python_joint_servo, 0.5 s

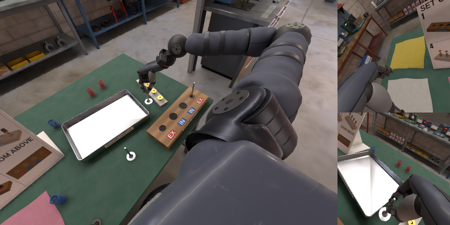R joints 36 91 -47 119 99 -39 8, 443 -313 146, -7 32 -94, 94 33 4, 0, tips 17 37 124, 17 53 126, 6 45 63, -10 43 56, -22 42 51. L joints 76 112 -69 119 73 -68 47, 370 560 241, 0 0 -100, -82 -57 0, 96, tips 15 12 123, 21 -106 124, 4 -106 125, -13 -107 122, -28 -104 102. Torso joints 723. Base. Head -50 55. Camera 97 -55 574, 37 -44 -82, -77 -64 0
right.servo_j([0.630, 1.585, -0.814, 2.082, 1.734, -0.678, 0.144])
right.gripper.move(0.000)
right.move_thumb(0.017, 0.037, 0.124)
right.move_index(0.017, 0.053, 0.126)
right.move_middle(0.006, 0.045, 0.063)
right.move_ring(-0.010, 0.043, 0.056)
right.move_little(-0.022, 0.042, 0.051)
left.servo_j([1.328, 1.960, -1.196, 2.079, 1.268, -1.190, 0.821])
left.gripper.move(0.096)
left.move_thumb(0.015, 0.012, 0.123)
left.move_index(0.021, -0.106, 0.124)
left.move_middle(0.004, -0.106, 0.125)
left.move_ring(-0.013, -0.107, 0.122)
left.move_little(-0.028, -0.104, 0.102)
torso.move(0.723)
base.move(0.000, 0.000, 0.000)
head.move(-0.872, 0.959)

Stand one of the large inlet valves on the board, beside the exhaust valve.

right.servo_j([0.683, 1.813, -1.002, 2.074, 2.221, -0.630, -0.440])
right.gripper.move(0.001)
right.move_thumb(0.018, 0.046, 0.121)
right.move_index(0.018, 0.043, 0.122)
right.move_middle(0.006, 0.044, 0.063)
right.move_ring(-0.010, 0.043, 0.055)
right.move_little(-0.021, 0.041, 0.051)
left.servo_j([1.329, 1.960, -1.191, 2.078, 1.271, -1.196, 0.818])
torso.move(0.721)
